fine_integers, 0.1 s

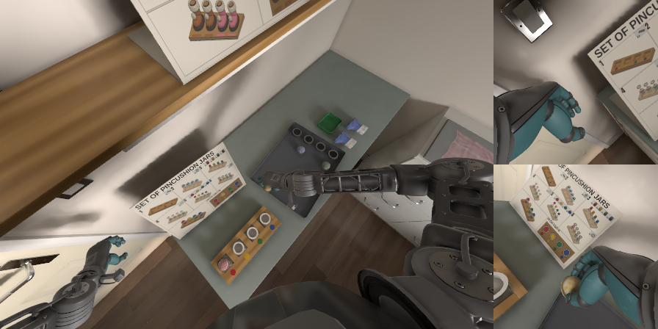R 351 -170 132, 1 0 -100, 75 66 0, 34, tips 15 22 125, 24 71 125, 6 71 125, -10 43 55. L 296 429 209, 0 2 -100, -96 -28 -1, 29, tips 15 -25 124, 24 -69 125, 6 -69 126, -10 -40 66. Base. Head -19 69. Camera 213 -18 872, 34 -12 -93, -33 -94 0
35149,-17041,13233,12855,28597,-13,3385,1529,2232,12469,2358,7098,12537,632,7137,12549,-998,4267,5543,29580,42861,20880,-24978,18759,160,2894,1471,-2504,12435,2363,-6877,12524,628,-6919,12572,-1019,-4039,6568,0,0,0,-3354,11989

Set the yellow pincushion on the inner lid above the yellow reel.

31520,-13129,13232,12640,28788,-24,1938,1621,3432,12253,2290,6588,12448,621,6440,12345,-996,4270,5536,29588,42851,20878,-24979,18762,151,2936,1460,-2477,12439,2344,-6924,12589,626,-6936,12578,-1017,-4039,6578,7,-14,-4,-3341,11985
